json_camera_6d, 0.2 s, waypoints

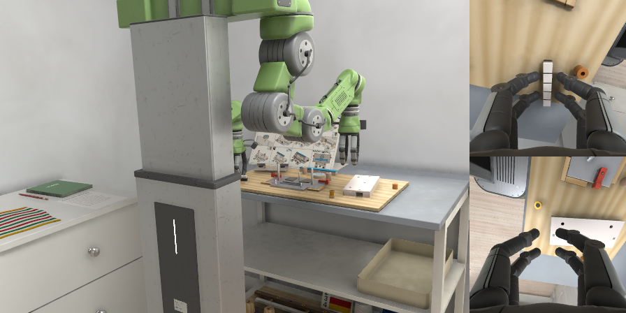R 383 10 1510, 4 98 21, 36 -21 91, 25, tips 18 -20 147, 18 20 146, -18 20 146, -18 -20 146. L 9 75 1809, 4 98 21, -36 21 -91, 25, tips 18 20 146, 18 -20 147, -18 -20 146, -18 20 146. Base. Camera 485, -5 -98 -21
{"right": {"position": [0.383, 0.010, 1.510], "rotation": [-0.931, -0.034, 0.363, 0.362, -0.207, 0.909], "gripper": 0.025, "thumb": [0.018, -0.020, 0.147], "index": [0.018, 0.020, 0.146], "middle": [-0.018, 0.020, 0.146], "ring": [-0.018, -0.020, 0.146]}, "left": {"position": [0.009, 0.075, 1.809], "rotation": [0.932, 0.037, -0.361, -0.361, 0.209, -0.909], "gripper": 0.025, "thumb": [0.018, 0.020, 0.146], "index": [0.018, -0.020, 0.147], "middle": [-0.018, -0.020, 0.146], "ring": [-0.018, 0.020, 0.146]}, "base": [0.000, 0.000, 0.000]}

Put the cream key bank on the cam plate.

{"right": {"position": [0.383, 0.010, 1.510], "rotation": [-0.931, -0.035, 0.362, 0.362, -0.207, 0.909], "gripper": 0.025, "thumb": [0.018, -0.020, 0.147], "index": [0.018, 0.021, 0.146], "middle": [-0.018, 0.021, 0.146], "ring": [-0.018, -0.021, 0.146]}, "left": {"position": [0.009, 0.075, 1.809], "rotation": [0.932, 0.037, -0.361, -0.361, 0.209, -0.909], "gripper": 0.017, "thumb": [0.018, 0.015, 0.146], "index": [0.018, -0.015, 0.147], "middle": [-0.018, -0.016, 0.146], "ring": [-0.018, 0.016, 0.146]}, "base": [0.000, 0.000, 0.000]}
